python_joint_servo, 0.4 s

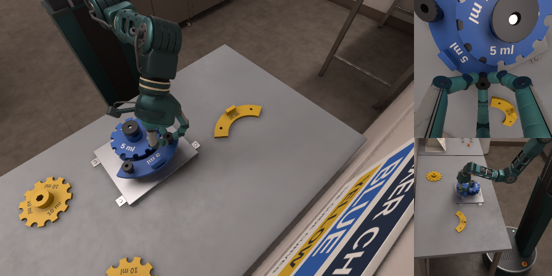R joints 4 17 91 -33 -85 -125, 506 -85 97, 0 1 -100, -46 89 1, 19, tips 0 -17 151, 15 9 151, -16 9 151. Torso joints 825. Base. Camera 811 -195 575, -42 32 -85, 65 76 -3
arm.servo_j([0.063, 0.296, 1.580, -0.573, -1.484, -2.180])
arm.gripper.move(0.019)
arm.move_thumb(0.000, -0.017, 0.151)
arm.move_index(0.015, 0.009, 0.151)
arm.move_middle(-0.016, 0.009, 0.151)
torso.move(0.825)
base.move(0.000, 0.000, 0.000)

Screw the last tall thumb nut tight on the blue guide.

arm.servo_j([0.043, 0.476, 1.294, -0.707, -1.908, -1.484])
arm.gripper.move(0.004)
arm.move_thumb(0.000, -0.010, 0.148)
arm.move_index(0.007, 0.004, 0.147)
arm.move_middle(-0.007, 0.004, 0.147)
